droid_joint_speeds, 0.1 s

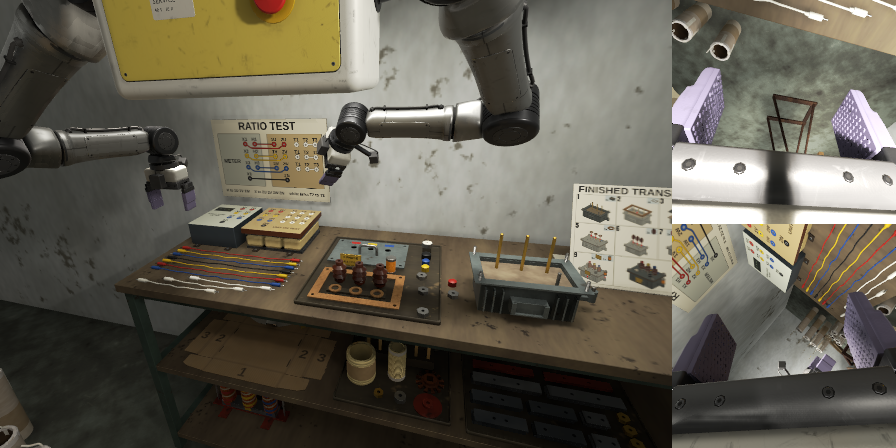R joints 51 29 -88 116 17 -56 -17, 436 31 367, 50 54 -68, -70 -21 -68, 94. L joints -18 54 -2 115 49 -86 21, 311 441 280, 0 0 -100, 0 -100 0, 94. Torso joints 682. Base. Camera -451 -207 573, 90 22 -38, 22 -97 -4

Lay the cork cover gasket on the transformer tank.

[-0.07, 0.13, -0.02, 0.12, 0.77, -0.67, 0.45, 0.00, 0.01, -0.02, -0.03, -0.04, -0.03, 0.03, -0.02, 0.00, 0.017, 0.000, 0.000, 0.00]
